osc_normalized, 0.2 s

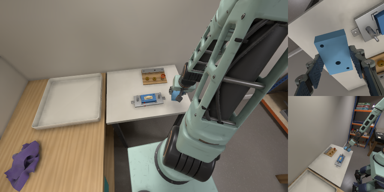R 374 -149 118, 33 -11 -94, 31 95 0, 55. Base. Camera -10 122 713, 55 -10 -83, -19 -98 0

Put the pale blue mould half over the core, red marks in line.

[0.025, 0.081, 0.007, 0.001, 0.000, -0.143, 0.34, 0.000, 0.000, 0.000]
